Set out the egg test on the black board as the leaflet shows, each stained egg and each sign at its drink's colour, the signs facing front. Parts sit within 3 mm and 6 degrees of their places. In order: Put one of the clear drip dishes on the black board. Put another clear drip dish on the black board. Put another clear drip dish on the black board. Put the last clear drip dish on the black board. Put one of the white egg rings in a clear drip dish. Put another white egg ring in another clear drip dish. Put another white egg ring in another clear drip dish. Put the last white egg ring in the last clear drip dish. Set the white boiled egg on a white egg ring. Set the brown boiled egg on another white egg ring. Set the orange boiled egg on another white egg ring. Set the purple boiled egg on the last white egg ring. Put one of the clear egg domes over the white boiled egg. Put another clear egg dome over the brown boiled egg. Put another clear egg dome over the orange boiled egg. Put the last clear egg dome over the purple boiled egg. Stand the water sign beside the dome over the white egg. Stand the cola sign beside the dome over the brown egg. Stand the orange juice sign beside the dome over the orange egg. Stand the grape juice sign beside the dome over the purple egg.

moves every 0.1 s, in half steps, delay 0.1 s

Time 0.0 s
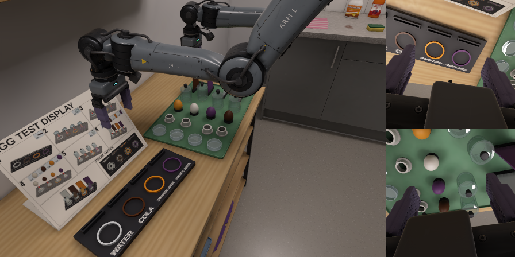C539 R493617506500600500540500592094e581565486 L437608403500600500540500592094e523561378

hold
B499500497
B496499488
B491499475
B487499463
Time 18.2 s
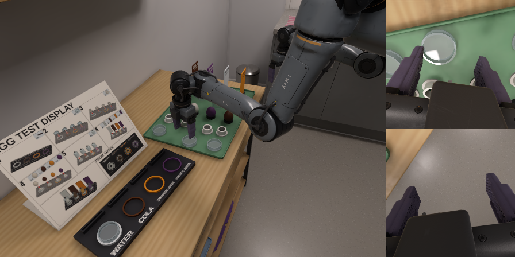C539 R598650533500600500589500546094e654599462 L484656440500600500429500570073e547604385

L511500495
hold
hold
L500512500500498500500
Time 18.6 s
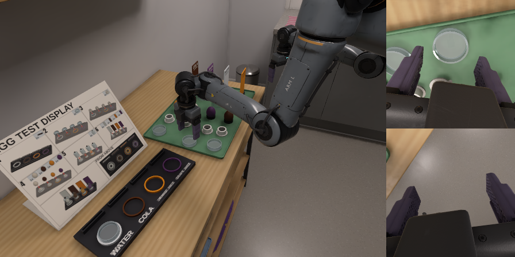C539 R598650533500600500589500546094e654599462 L487656438500600500428500569073e549604382

L500526500
L500536500
L500540500
L500532500
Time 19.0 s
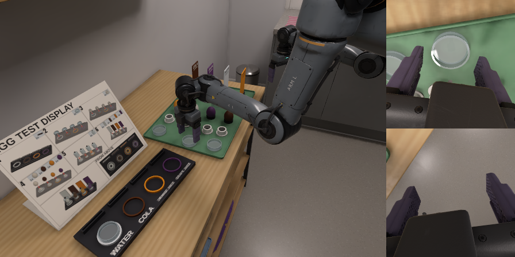C539 R598650533500600500589500546094e654599462 L487661438500600500427500569073e552604386

L503520499499502502477
L500510500
L500506500500500500500
hold
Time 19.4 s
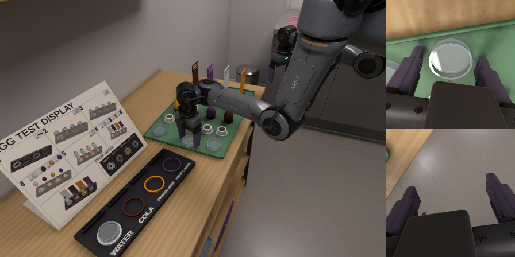C539 R598650533500600500589500546094e654599462 L487666438500600500428500569073e555604389

hold
hold
L498486499
L498472499
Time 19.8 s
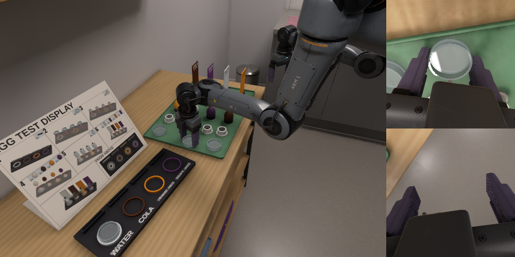C539 R598650533500600500589500546094e654599462 L487667438500600500428500569057e556604390

L496450492500500500504
L491434482e446492445
L479436460e448490441
L467448437e466490446
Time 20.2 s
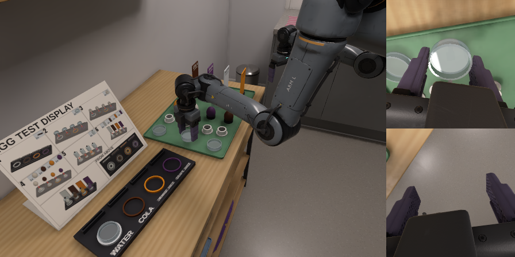C539 R598650533500600500589500546094e654599462 L486656436499600500428499569057e548604381

L459470420e489494459
L454490410
L450500405
L449502404
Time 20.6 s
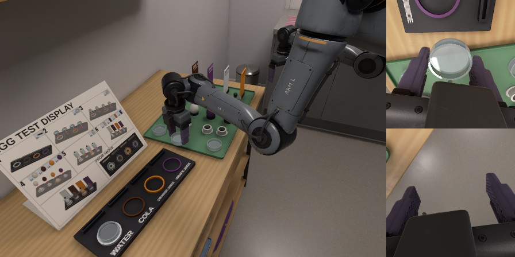C539 R598650533500600500589500546094e654599462 L477649420500600501428500569057e545603372

L449502406
L449502406
L450502405
L450502405
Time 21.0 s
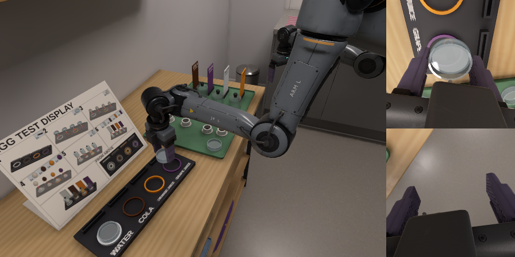C539 R598650533500600500589500546094e654599462 L466650399500600501428500569057e544602372

L450506405
L449510406
L450514409
L454518414
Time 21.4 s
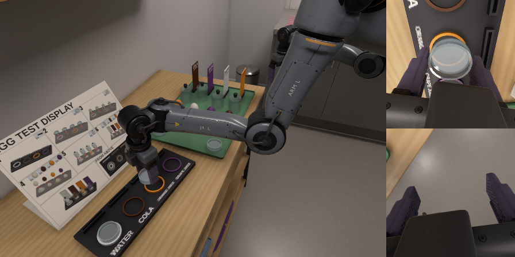C539 R598650533500600500589500546094e654599462 L455651378500600501428500569057e539601374

L463528432
L474532452
L486528474
L494522491
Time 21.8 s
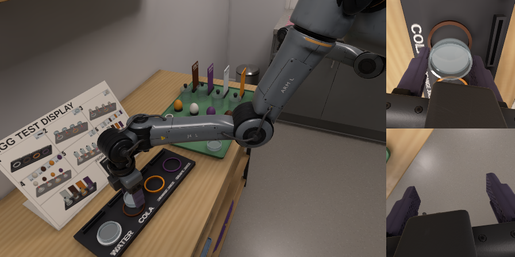C539 R598650533500600500589500546094e654599462 L447657363500600501428500569057e531598377

hold
hold
L500500500
hold
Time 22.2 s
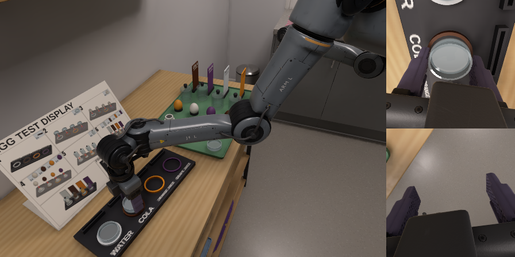C539 R598650533500600500589500546094e654599462 L446660362500600500428500569057e530598379

hold
L500504500
L501508498
L501510498
L500512500
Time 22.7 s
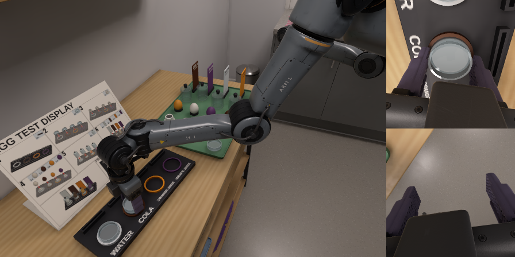C539 R598650533500600500589500546094e654599462 L446661361500600500428500569057e530598379

L499510502
L500510500500500500510
L500506500
hold
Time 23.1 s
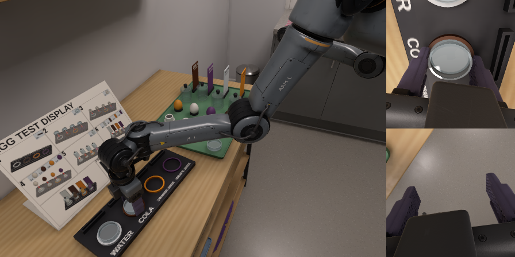C539 R598650533500600500589500546094e654599462 L446663361500600500428500569057e530598380

hold
hold
hold
L500488500
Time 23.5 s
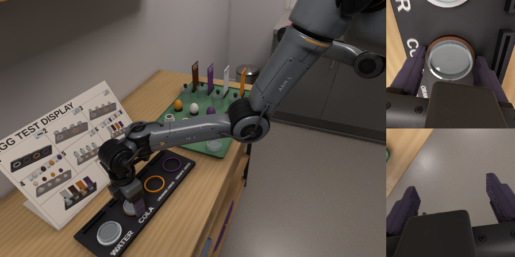C539 R598650533500600500589500546094e654599462 L446663362500600500428500569067e530598380

L501474503
L499462512
L501460527500500500506
L505466558500502500500
